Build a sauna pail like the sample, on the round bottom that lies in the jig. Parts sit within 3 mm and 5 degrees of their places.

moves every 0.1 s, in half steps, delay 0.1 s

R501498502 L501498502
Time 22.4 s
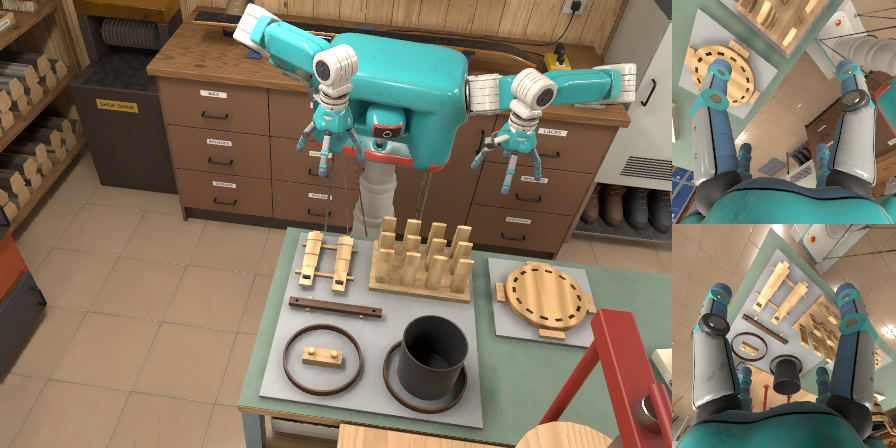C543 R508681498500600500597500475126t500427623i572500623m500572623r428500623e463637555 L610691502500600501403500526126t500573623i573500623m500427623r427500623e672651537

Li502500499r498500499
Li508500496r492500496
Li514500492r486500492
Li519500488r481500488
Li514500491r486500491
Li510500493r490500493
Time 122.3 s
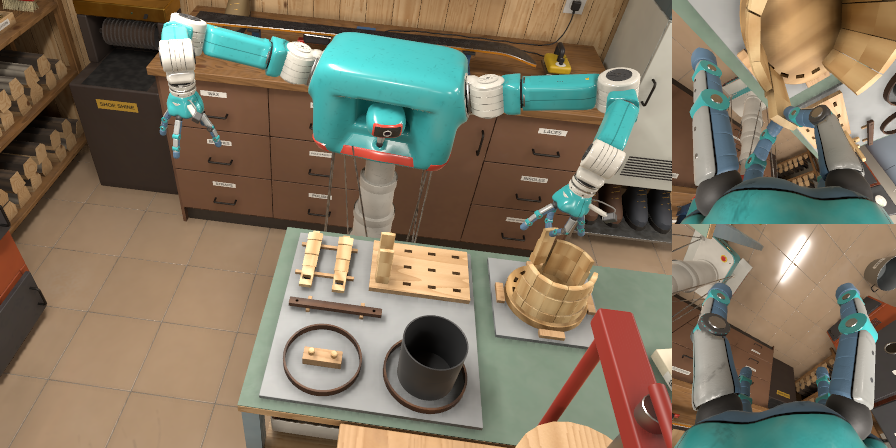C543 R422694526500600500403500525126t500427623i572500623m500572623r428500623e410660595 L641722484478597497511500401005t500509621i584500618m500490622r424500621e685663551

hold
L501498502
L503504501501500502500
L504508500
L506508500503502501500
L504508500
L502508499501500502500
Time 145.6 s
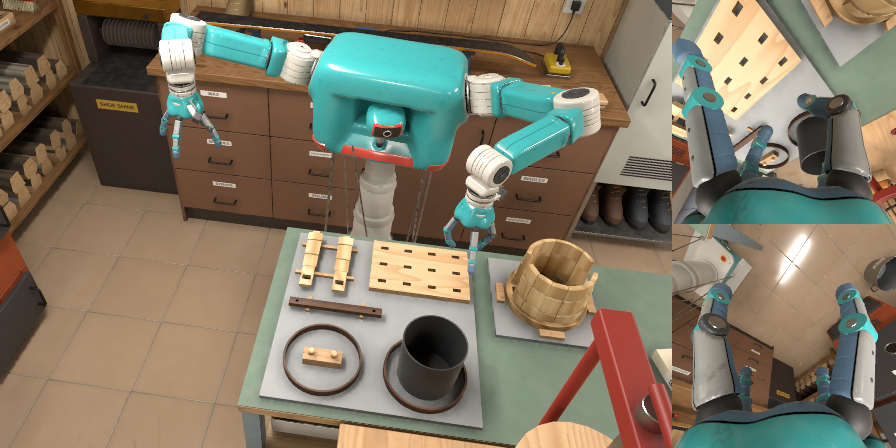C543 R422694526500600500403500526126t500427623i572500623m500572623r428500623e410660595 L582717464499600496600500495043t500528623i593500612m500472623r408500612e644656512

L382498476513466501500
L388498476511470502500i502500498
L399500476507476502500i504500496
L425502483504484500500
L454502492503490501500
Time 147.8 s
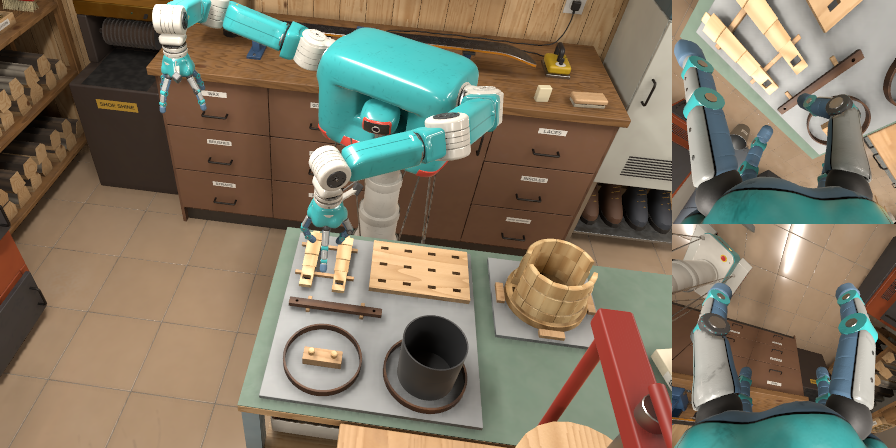C543 R408694575500600500417500556126t500427623i572500623m500572623r428500623e419660643 L503717468501600507600500493043t500528623i592500612m500472623r408500612e568665496

R499498498 B501482471
L501500497
hold
hold
R503496503 L504494505
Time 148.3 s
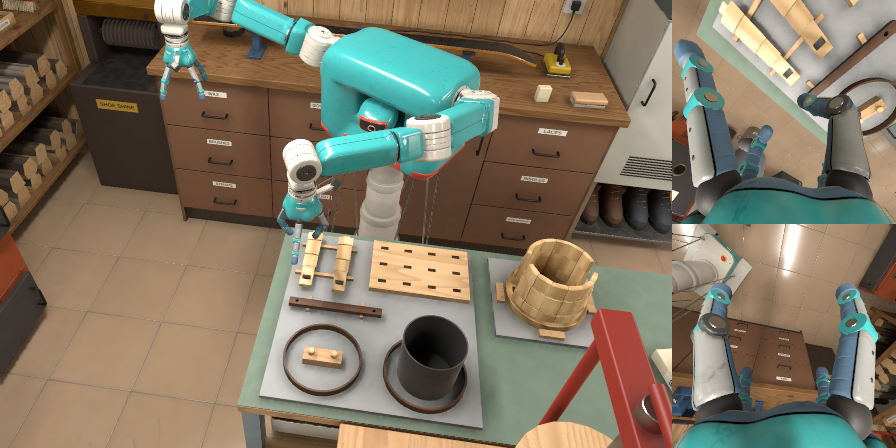C543 R406694587500600501422500563126t500427623i572500623m500572623r428500623e424660655 L492718472501600507599500484043t500528623i592500612m500472623r408500612e560665494

hold
hold
hold
hold
L503518501 B500500500
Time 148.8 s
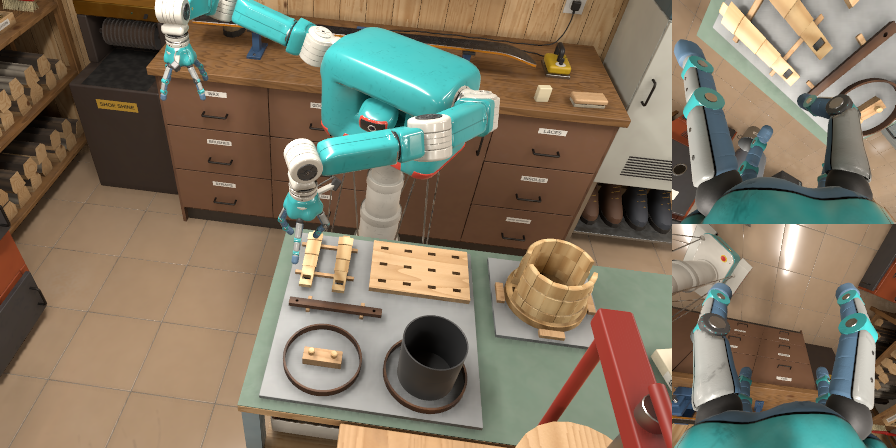C543 R406694587500600501422500563126t500427623i572500623m500572623r428500623e424660654 L493717472501600507599500484043t500528623i592500612m500472623r408500612e560665494

L504544499
L506576500
L507600495500498500500
L505608496500498500500
L506596498
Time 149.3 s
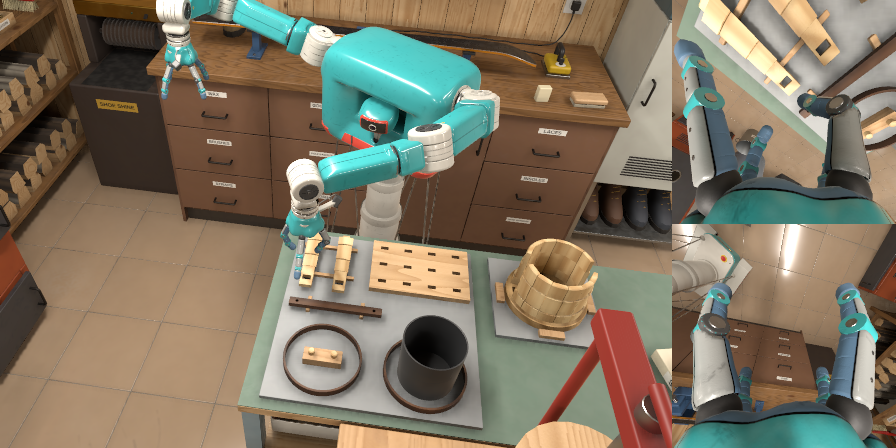C543 R407694587500600500422500563126t500427623i572500623m500572623r428500623e424660655 L494733472501600507599500484043t500528623i592500612m500472623r408500612e561672492

L506568500500498500500
L503544501
L501520502
L501506502
hold
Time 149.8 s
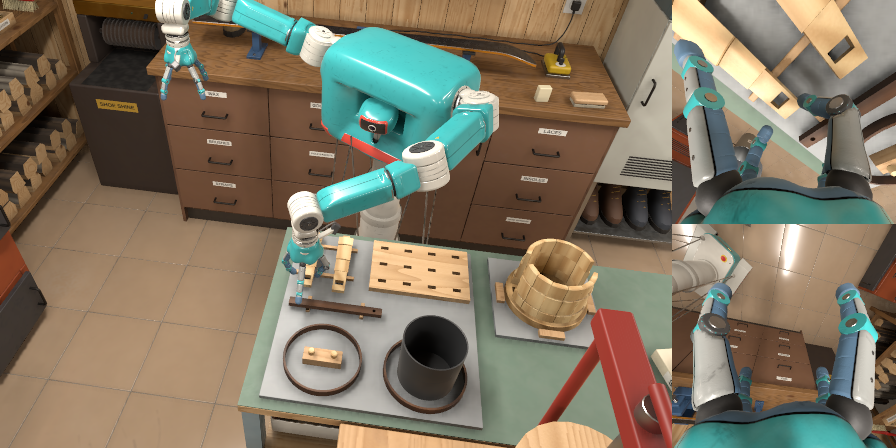C543 R406694587500600500422500563126t500427623i572500623m500572623r428500623e424660654 L494751471501600507599500485043t500528623i592500612m500472623r408500612e560681491

hold
hold
L502508499
L503518497
L503524497498500501500
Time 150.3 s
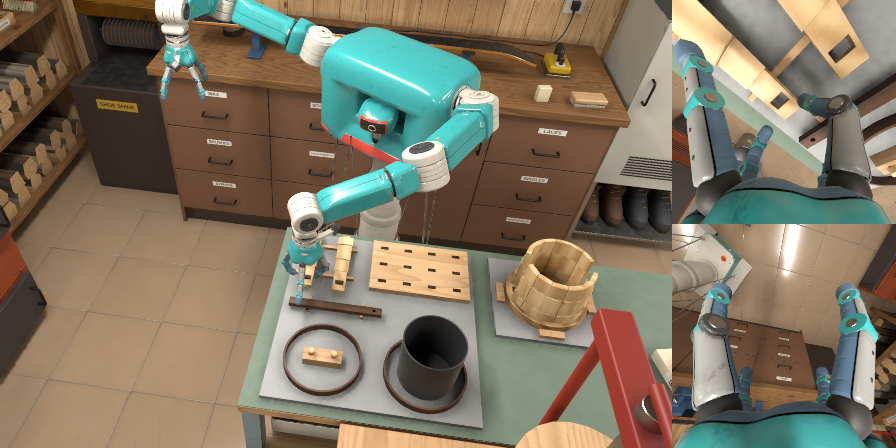C543 R406694587500600500422500563126t500427623i572500623m500572623r428500623e424660654 L494752471501600507599500486043t500528623i592500612m500472623r408500612e560682491

L501522497t500499500m500501500
L503520501t500496499i503500497m500506498r497500497
L503514501t500497500i504500496m500502500r496500496
L501506502t500497499i504500497m500505498r496500497
Lt500501500i505500496m500499500r496500496
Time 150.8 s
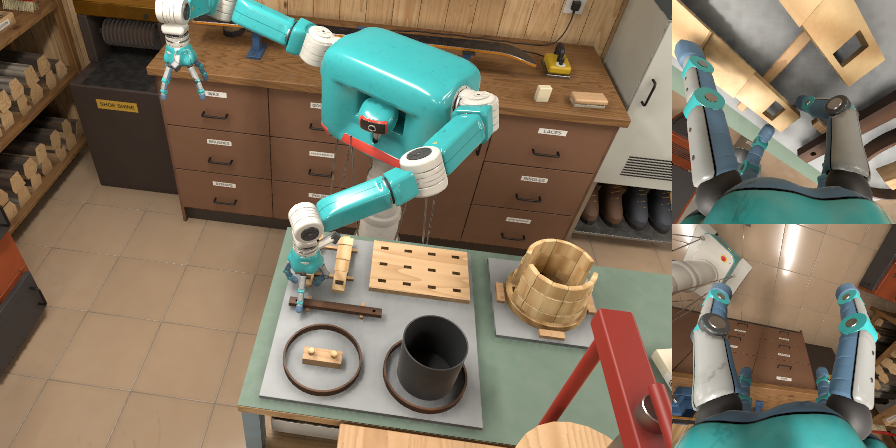C543 R406694587500600500422500563126t500427623i572500623m500572623r428500623e424660654 L494758470501600507599500486037t500526623i592500612m500475623r408500612e560686491

L501498502t500501501i503500497m500499501r497500497
Lt500497501i502500498m500502501r498500498
Lt500493501
Lt500494500m500505500r499500499
Lt500494500m500505500
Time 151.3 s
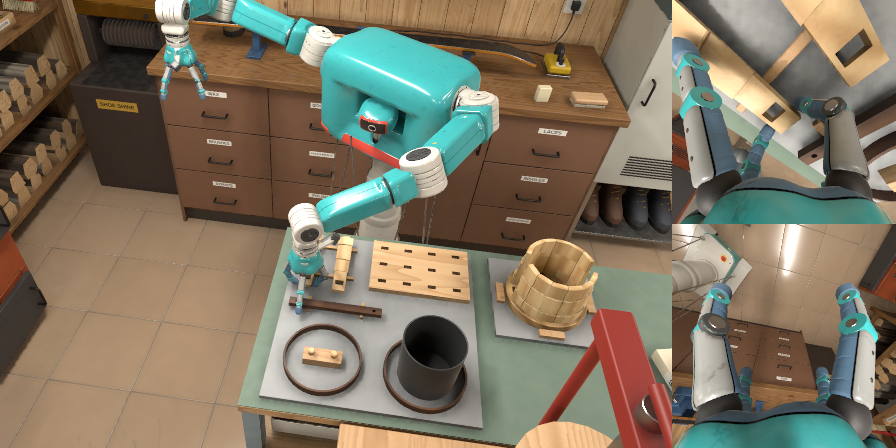C543 R406694587500600500422500563126t500427623i572500623m500572623r428500623e424660654 L494759470501600507599500486033t500523624i594500611m500477623r404500609e560686491

Lt500498499m500501500
Lt500495498i501500499m500505498r501500501
L503494501t500495497i499500501m500507496r504500503
L501484502t500494498i497500502m500508497r505500504
L500470506i497500502r505500504
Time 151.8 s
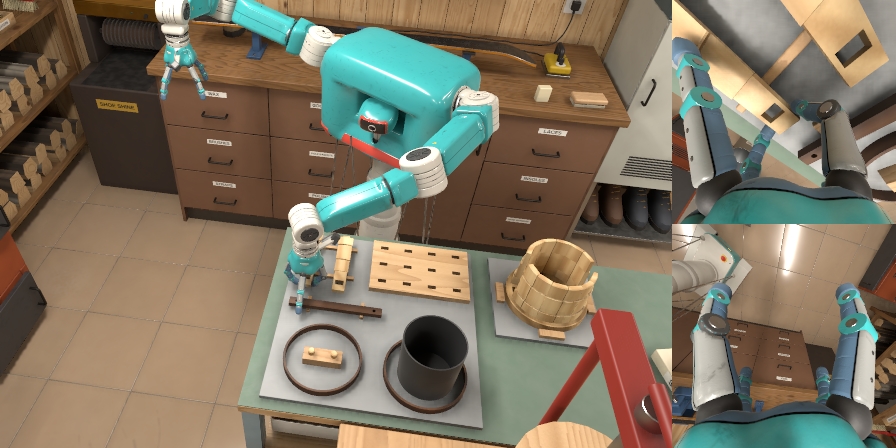C543 R406694587500600500422500563126t500427623i572500623m500572623r428500623e424660654 L494759470501600507599500486027t500519623i593500611m500478623r405500609e560686491

L502450512i497500502r504500503
L504434516i495500504r504500503
L504424522i494500504r505500503
L505422530i496500503m500508497r504500503
L506424538i499500500r503500502
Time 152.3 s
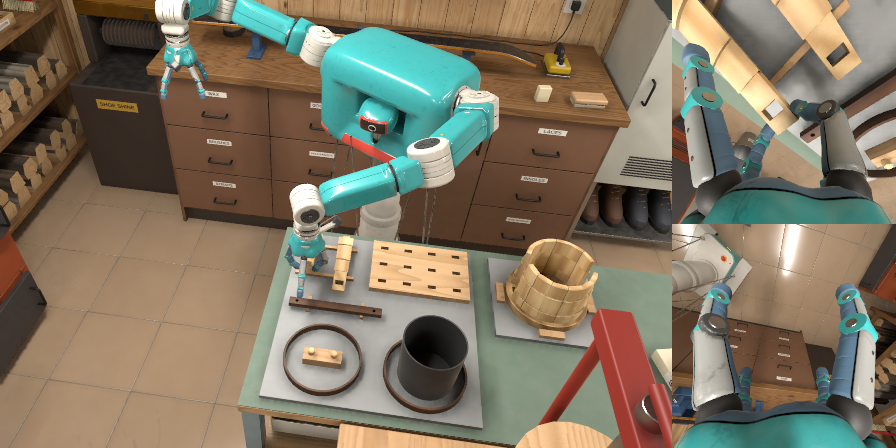C543 R406694587500600500422500563126t500427623i572500623m500572623r428500623e424660654 L495745473501600506599500486027t500518624i587500616m500478623r412500615e563677490

L506428545i499500500r503500502
L507434551
L509438557i498500501r503500502
L509444563e510440515
L507448568e505414535
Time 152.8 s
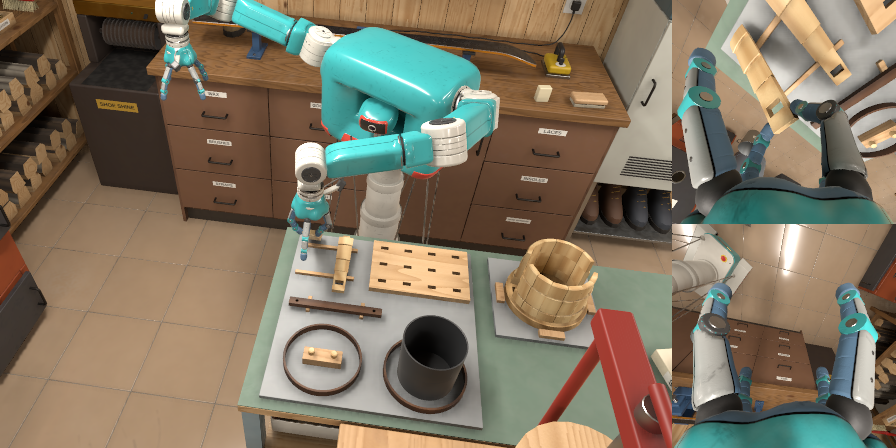C543 R406694587500600500422500563126t500427623i572500623m500572623r428500623e424660654 L497727486501600506599500486027t500519624i584500617m500478623r416500617e568663490

L509444563501500502500e502408544
L508438555e504422544
L508434538e506444534
L506432526e507462523
L504446516e506476515
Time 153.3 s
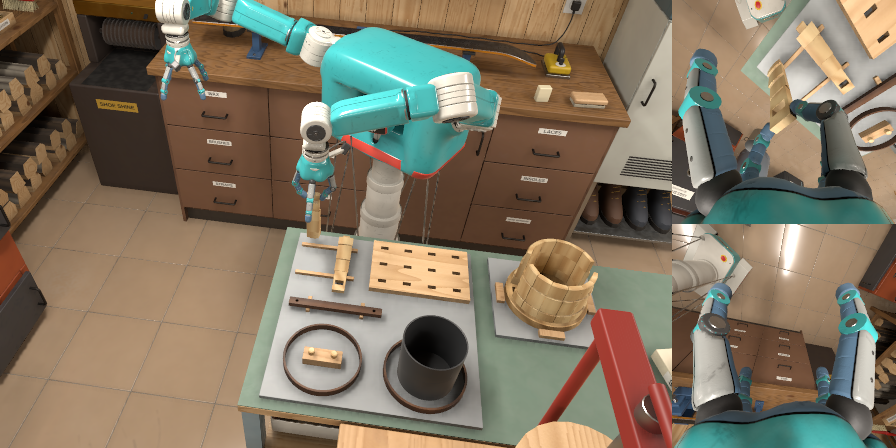C543 R406694587500600500422500563126t500427623i572500623m500572623r428500623e424660654 L499712501500600506599500486027t500519624i583500618m500478623r418500618e569642500

L502464510e502484510
L502480506
hold
hold
Le496496506
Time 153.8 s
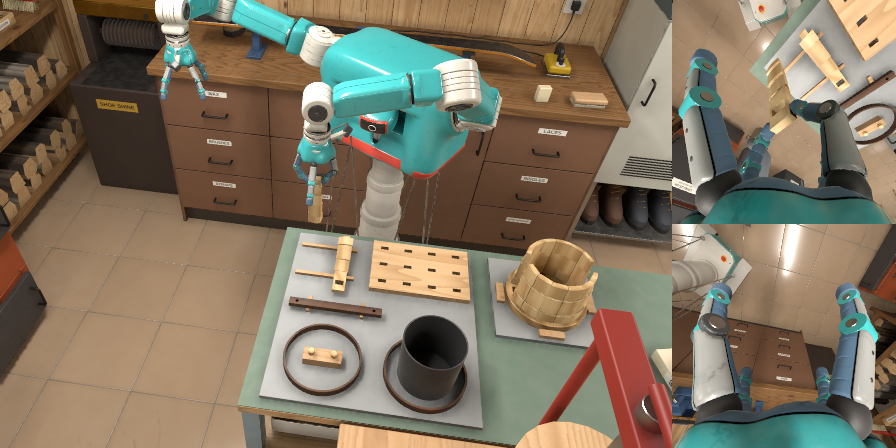C543 R406694587500600500422500563126t500427623i572500623m500572623r428500623e424660654 L499704503501600506599500486027t500519624i583500618m500478623r418500618e570638503

hold
hold
hold
hold
L503492501t500489495i501500500m500518492r498500499
